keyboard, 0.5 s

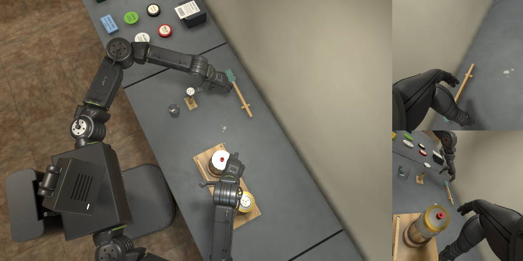R 123 965 141, 5 100 5, 37 -6 93, 81, tips 13 -10 103, 20 89 104, 5 89 105, -9 34 55, -18 33 49. L 106 1069 508, 0 100 4, -100 0 6, 71, tips 12 3 105, 20 -80 105, 5 -81 106, -8 -34 55, -18 -33 50. Base. Camera 2009, 0 96 28, 100 0 0

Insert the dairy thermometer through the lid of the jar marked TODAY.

R> d43 r21 s124 i9 e9 l4 L> a98 r31 s7 k1 e22 x1
